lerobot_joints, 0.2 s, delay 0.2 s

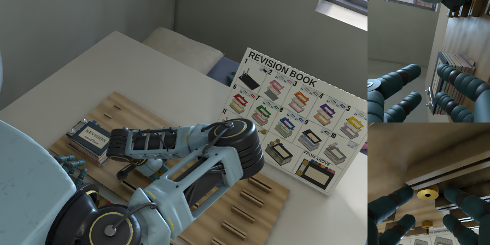R joints 94 24 -126 120 51 -83 50, 419 -136 34, 46 -30 -84, 54 84 0, 33, tips 19 -25 131, 19 25 131, -19 25 131, -19 -25 131. L joints 10 32 -104 127 -82 -99 98, 266 44 105, 99 -7 -10, -11 -17 -98, 17, tips 19 17 131, 19 -16 131, -19 -16 131, -19 16 131. Torso joints 672. Base. Camera -67 -373 897, 60 24 -77, 47 -88 9
{"right_j1.pos": 94.3, "right_j2.pos": 24.2, "right_j3.pos": -126.0, "right_j4.pos": 120.3, "right_j5.pos": 50.7, "right_j6.pos": -83.0, "right_j7.pos": 50.3, "right_grip.pos": 30, "right_thumb_x.pos": 18.6, "right_thumb_y.pos": -24.7, "right_thumb_z.pos": 131.1, "right_index_x.pos": 18.6, "right_index_y.pos": 24.7, "right_index_z.pos": 131.1, "right_middle_x.pos": -18.6, "right_middle_y.pos": 24.8, "right_middle_z.pos": 131.2, "right_ring_x.pos": -18.6, "right_ring_y.pos": -24.6, "right_ring_z.pos": 131.3, "left_j1.pos": 10.4, "left_j2.pos": 31.9, "left_j3.pos": -103.9, "left_j4.pos": 126.8, "left_j5.pos": -82.1, "left_j6.pos": -98.5, "left_j7.pos": 97.6, "left_grip.pos": 15, "left_thumb_x.pos": 18.7, "left_thumb_y.pos": 16.5, "left_thumb_z.pos": 131.1, "left_index_x.pos": 18.6, "left_index_y.pos": -16.4, "left_index_z.pos": 130.8, "left_middle_x.pos": -18.6, "left_middle_y.pos": -16.4, "left_middle_z.pos": 130.8, "left_ring_x.pos": -18.6, "left_ring_y.pos": 16.0, "left_ring_z.pos": 130.9, "t1.pos": 672.4, "forward.pos": 0.0, "left.pos": 0.0, "turn_left.pos": 0.0}

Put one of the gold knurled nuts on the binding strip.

{"right_j1.pos": 94.3, "right_j2.pos": 24.3, "right_j3.pos": -126.0, "right_j4.pos": 120.4, "right_j5.pos": 50.6, "right_j6.pos": -82.9, "right_j7.pos": 50.3, "right_grip.pos": 10, "right_thumb_x.pos": 18.6, "right_thumb_y.pos": -13.5, "right_thumb_z.pos": 128.2, "right_index_x.pos": 18.6, "right_index_y.pos": 8.7, "right_index_z.pos": 126.1, "right_middle_x.pos": -18.6, "right_middle_y.pos": 8.1, "right_middle_z.pos": 126.2, "right_ring_x.pos": -18.6, "right_ring_y.pos": -7.4, "right_ring_z.pos": 126.3, "left_j1.pos": 10.4, "left_j2.pos": 31.9, "left_j3.pos": -104.0, "left_j4.pos": 126.7, "left_j5.pos": -82.1, "left_j6.pos": -98.5, "left_j7.pos": 97.6, "left_grip.pos": 15, "left_thumb_x.pos": 18.7, "left_thumb_y.pos": 16.9, "left_thumb_z.pos": 131.1, "left_index_x.pos": 18.6, "left_index_y.pos": -16.4, "left_index_z.pos": 130.7, "left_middle_x.pos": -18.6, "left_middle_y.pos": -16.4, "left_middle_z.pos": 130.8, "left_ring_x.pos": -18.6, "left_ring_y.pos": 16.1, "left_ring_z.pos": 131.0, "t1.pos": 672.4, "forward.pos": -0.1, "left.pos": 0.0, "turn_left.pos": 0.0}
